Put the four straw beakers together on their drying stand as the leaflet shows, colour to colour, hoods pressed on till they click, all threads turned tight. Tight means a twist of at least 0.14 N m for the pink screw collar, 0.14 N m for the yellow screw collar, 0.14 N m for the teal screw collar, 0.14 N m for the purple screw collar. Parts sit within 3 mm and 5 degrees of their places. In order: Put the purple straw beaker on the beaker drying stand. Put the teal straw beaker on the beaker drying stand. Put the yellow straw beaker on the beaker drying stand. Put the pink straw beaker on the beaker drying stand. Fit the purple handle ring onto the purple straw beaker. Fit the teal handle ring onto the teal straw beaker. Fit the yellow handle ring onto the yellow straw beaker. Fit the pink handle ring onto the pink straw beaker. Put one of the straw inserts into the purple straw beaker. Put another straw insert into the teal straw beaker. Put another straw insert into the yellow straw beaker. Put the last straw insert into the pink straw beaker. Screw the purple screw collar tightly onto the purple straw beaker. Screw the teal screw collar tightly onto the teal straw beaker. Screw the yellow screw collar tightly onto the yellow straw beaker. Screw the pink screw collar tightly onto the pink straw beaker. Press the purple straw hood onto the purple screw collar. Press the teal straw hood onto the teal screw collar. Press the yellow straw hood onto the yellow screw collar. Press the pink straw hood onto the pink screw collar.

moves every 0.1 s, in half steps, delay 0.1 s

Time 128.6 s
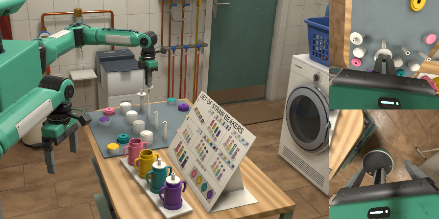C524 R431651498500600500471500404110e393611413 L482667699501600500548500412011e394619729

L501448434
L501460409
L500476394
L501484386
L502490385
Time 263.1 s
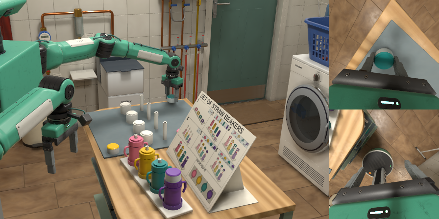C524 R431651498500600500471500404110e393611413 L511706746500600500576500434050e425624716

L492440425
L490450401500504500500
L492462391500504500500
L493470388500504500500
L492476387498504501500e500488500
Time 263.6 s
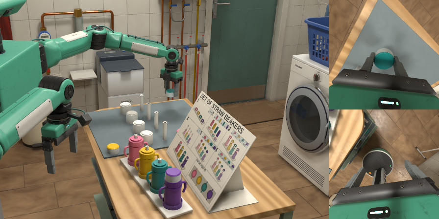C524 R431651498500600500471500404110e393611413 L509693724501600501574500433050e417617721

L490480388498506501500e507488496
L492480387498506501500e514490492
L492482387498506501500e519494490
L492480387500506500500e525492487
L491482389500506500500e526488484
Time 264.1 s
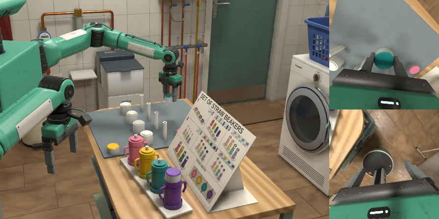C524 R431651498500600500471500404110e393611413 L508689698501600500571500429050e418615720

L491482389498506501500e533490480
L491482389498508501500e539488475
L492482387500508500500e540490474
L490482388500508500500e543490470
L492480387498508501500e547490466
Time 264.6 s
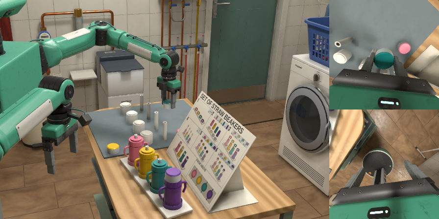C524 R431651497500600500471500404110e393611413 L506684667501600501566500425050e428612714

L492482387500508500500e553490458
L492482387500508500500e552488457
L491482389500508500500e553486451
L490480388498508501500e555486446
L491482389498506501500e552488445
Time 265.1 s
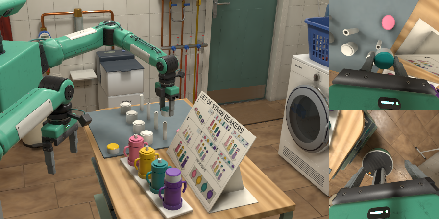C524 R431651497500600500471500404110e393611413 L504681640500600501561500421050e438609705

L492482391499506498500e552490440
L493482388499508498500e555490432
L491482389500508500500e554488426
L490482388500506500500e552488420
L491482389500506500500e549490417
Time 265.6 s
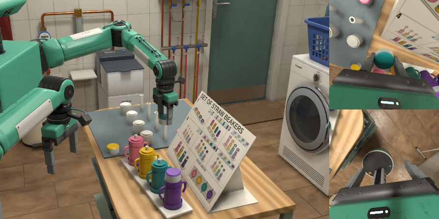C524 R431651497500600500471500404110e393611413 L502676608500600500555500417050e455605684

L492482391498506501500e544494417
L492482391498506501500e542494412
L492482391499504498500e536490410
L491482389499504498500e533492405
L491484389499504498500e528494404
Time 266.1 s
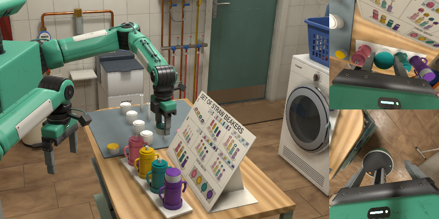C524 R431651497500600500471500404110e393611413 L501672579501600500552500414050e464602662

L490488392500504500500
L492498404500504500500
L494508421
L496518450497502499500
L497520477
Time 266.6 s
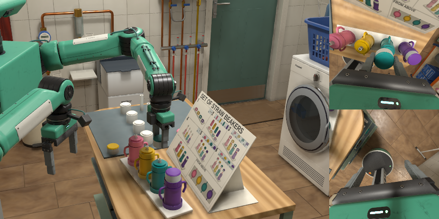C524 R431651497500600500471500404110e393611414 L499671554500600501549501413050e469604641

L497514495
hold
hold
hold
hold
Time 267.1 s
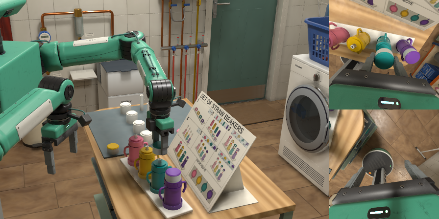C524 R431651497500600500471500404110e393611414 L499674552500600500548500412050e469605640

hold
L498498505
L499498507
L498498505e500492496
Le500494496
hold
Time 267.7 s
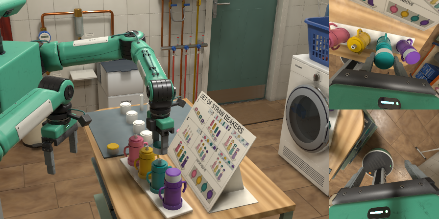C524 R431651497500600500471500404110e393611413 L499674553500600500548500413050e469604641

hold
L499508503
L496520502
L496532502
L496540502
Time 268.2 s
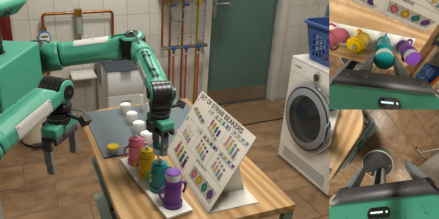C524 R431651497500600500471500404110e393611413 L499676553500600500548500412050e469605641

L498538501
L496528502
L497518504
L497516504
L499514503
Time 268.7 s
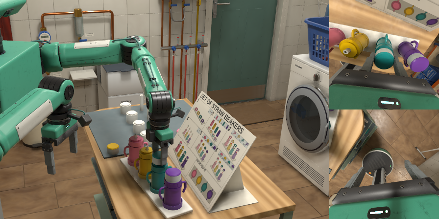C524 R431651497500600500471500404110e393611413 L499685553500600500548500412050e470611640

L498514501
L498514501
L498518501
L498520501
hold
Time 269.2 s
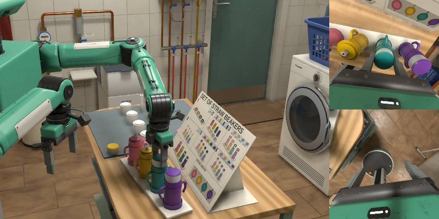C524 R431651497501600500471500404110e393611413 L499687553501600500548499412050e470612640

L499510503e500498496
L499500503e499492498
L498498501e500500500
hold
hold
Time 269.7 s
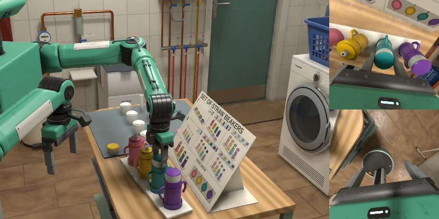C524 R432651497500600500471500404110e393611414 L499687553500600500548500412050e470611640

L497498504
hold
L497498504500500500520
hold
hold
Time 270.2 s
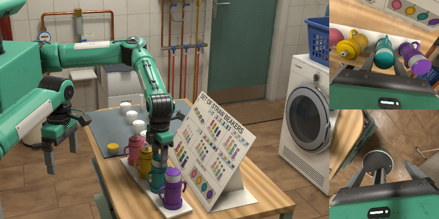C524 R431651497500600500471500404110e393611413 L499687553500600500548500412069e470611640

L498498501
L498496501
L498484501
L497468504
L493450508
L486440516
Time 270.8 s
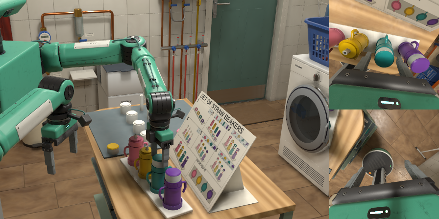C524 R431651497500600500471500404110e393611413 L499683553501600500548500412070e470608641

L469444539e490464541
L451456565e485468569
L438474583e480478586
L431490591e476488590
L431502591e471494590
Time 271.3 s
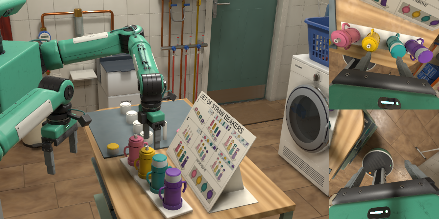C524 R431651497500600500471500404110e393611413 L488672567501600499548499412070e465601659

L429508592
L430512594
L428514595
L431518591
L430524590e449508584
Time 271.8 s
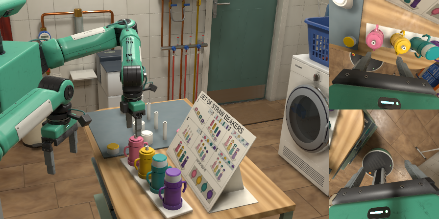C524 R431651497500600500471500404110e392612413 L470674590501600499548499412070e454602684

L433532588
L432540586
L437552581
L444564573
L457570555
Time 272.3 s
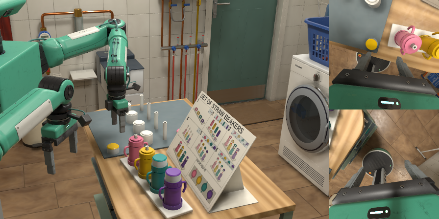C524 R431651497500600500471500404110e392611413 L455683610501600499548499412070e442607701

L470570537
L484558520
L493542508502500499500e504516498
L496522502e508502494
L498506501e504502495
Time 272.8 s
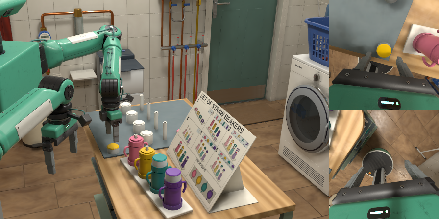C524 R431651497500600500471500404110e393612414 L448700619501600500548500412070e437616707

Le502498499
hold
hold
hold
hold
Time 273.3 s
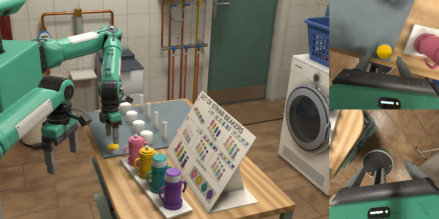C524 R431651497500600500471500404110e393611413 L449700619501600500548500412070e437616707

hold
L499498498
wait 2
L497500499
hold
L498502501
L498512501
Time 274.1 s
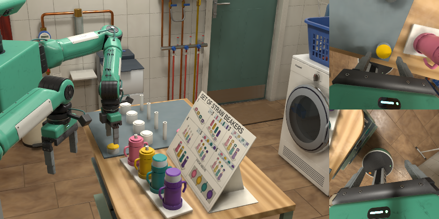C524 R431651497500600500471500404110e393611413 L449700619501600500548500412070e437616706

L498524501
L498538501
L496544502
L499542503
L498534501
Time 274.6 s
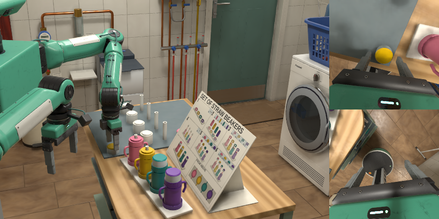C524 R431651497500600500471500404110e393611413 L449710619500600500548500412070e439621705

L498524501
L498514501
hold
hold
hold
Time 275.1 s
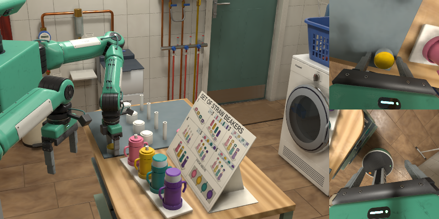C524 R431651497500600500471500404110e393611413 L449714619501600500548500412070e439623705

L497500499500500500460
L498500501500500500460
L498498501500500500460
L498498501500500500490
L497492499500500500490
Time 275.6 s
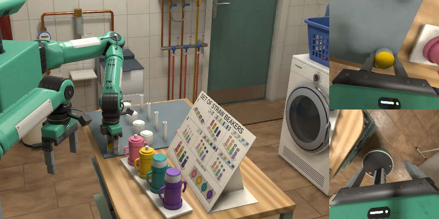C524 R431651497500600500471500404110e393611413 L449714619500600500548500412049e439623705

L498478501500500500490
L500454500
L503426496
L509406486e500452500
L520400474e514444484
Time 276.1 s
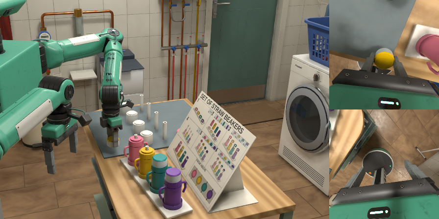C524 R431651497500600500471500404110e393611413 L449702619501600500548500412049e438619706

L534404457
L547416443
L557428433
L561440427
L565446422e553468424
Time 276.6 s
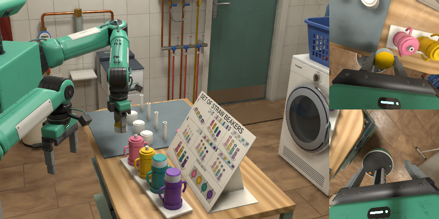C524 R431651497500600500471500404110e393612414 L462679603500600500548500412049e449605693

L567456421e550470419
L568462419
L569468418
L565476422
L557492433
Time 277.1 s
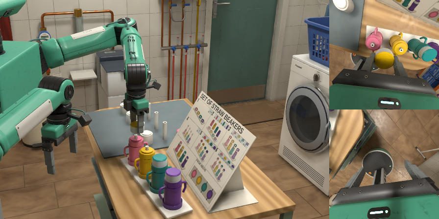C524 R431651497500600500471500404110e393611414 L480670582500600501548501412049e460600672

L543506450
L524520473
L510522490
L502514499
hold
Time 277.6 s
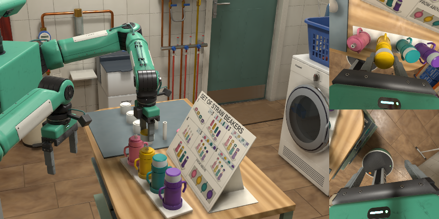C524 R431651497500600500471500404110e393611413 L487674574500600500548500412049e464602663

hold
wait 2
L497498504
L497498506
Le499498503
hold
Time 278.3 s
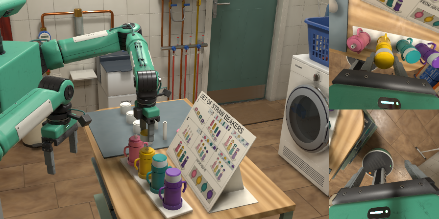C524 R431651497500600500471500404110e393611413 L487674575501600500548500412049e464602664

hold
L498500501
L498504501
L498514501
L496526502
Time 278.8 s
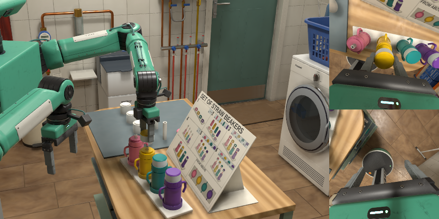C524 R431651497500600500471500404110e393611413 L487675575500600500548500412049e464603664

L496536502
L496538502e504518495
L496532502e503512494
L498524501
L498516501
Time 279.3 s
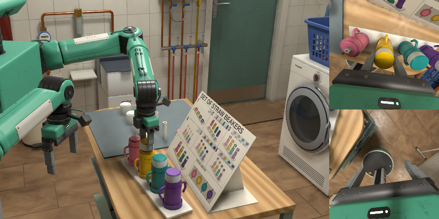C524 R431651497500600500471500404110e393612413 L486684575500600500548500412049e465607663

L499516503
L499516503
L498514501
L496516502
L498520501
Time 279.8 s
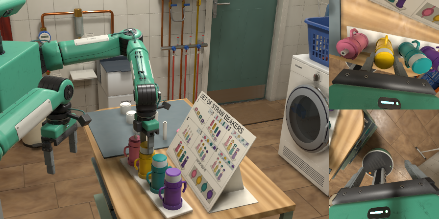C524 R431651497501600500471500404110e393611414 L486687575501600500548500412049e465608662

hold
L499516503
L497506504
L497500504
L496498502
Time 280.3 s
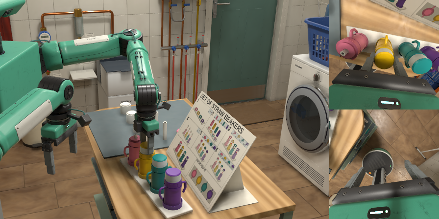C524 R431651497500600500471500404110e393612414 L487687575501600500548500412049e465609662

hold
hold
hold
hold
L499498503500502500521
hold
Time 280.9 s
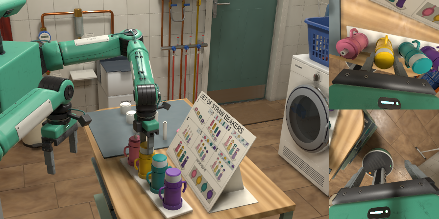C524 R431651497500600500471500404110e393612413 L486687574501600500548500412049e465609663

hold
hold
L496494502
L497478504
L500456509
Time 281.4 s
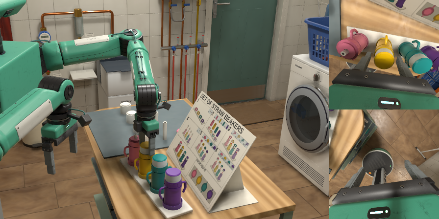C524 R431651497500600500471500404110e393612413 L486686575501600500548500412070e465608663

L503434523e487464523
L507424544500504500500
L512430569500508500500
L517446591500512500500
L522466604500514500500e460496578
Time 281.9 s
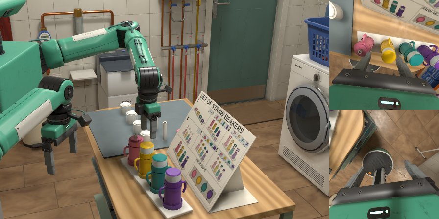C524 R431651497501600500471500404110e393611413 L489670585501600500544500410070e459600675

L524482609500516500500e458500574
L527494610500518500500e455508574
L529502609500520500500e458516566
L530510607500520500500e459516558
L533516605500520500500
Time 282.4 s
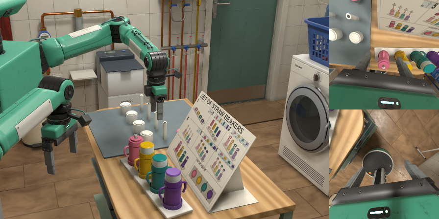C524 R431651497500600500471500404110e392611413 L496667613500600499529499404070e447602694

L536520606502522499500
L537524603502522499500
L541528598500518500500e475518529
L545536596500516500500e482518521
L549544587502514499500e492524511
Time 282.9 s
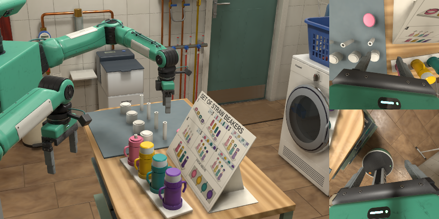C524 R431651497501600500471500404110e392611413 L506674639500600499512499401070e439608704

L552556576502512499500e503528501
L554568562501510497500e513528491
L550576546499508498500
L536578526
L522568511502502499500
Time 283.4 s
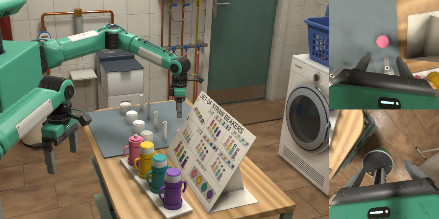C524 R431651497500600500471500404110e393611413 L520691656500600499502499400070e441616703

L508550502
L502530499
L499512498499500498500
hold
hold
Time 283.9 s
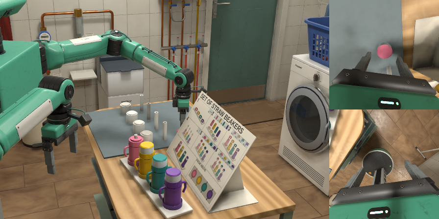C524 R431651497500600500471500404110e393611413 L522701657500600500501500400070e443619701

hold
hold
hold
L497498499
L496496497
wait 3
L500508500
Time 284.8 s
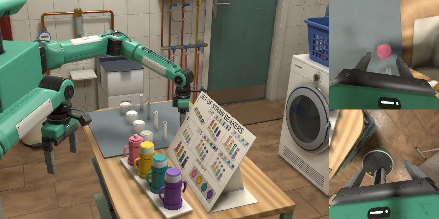C524 R431651497500600500471500404110e393611413 L522700657500600500501500400070e443619701

L500520500
L500536500e510508490
L498544501e511516487
L500540500e511516487
L497532499e507516492
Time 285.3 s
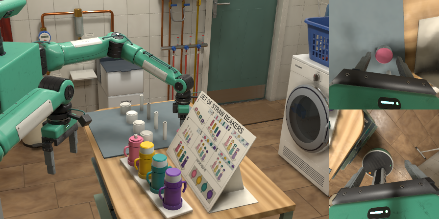C524 R431651497500600500471500404110e393612414 L522708657500600500501500400070e444622700

Re504500503 L497526499
L498518501
L500506500
hold
hold
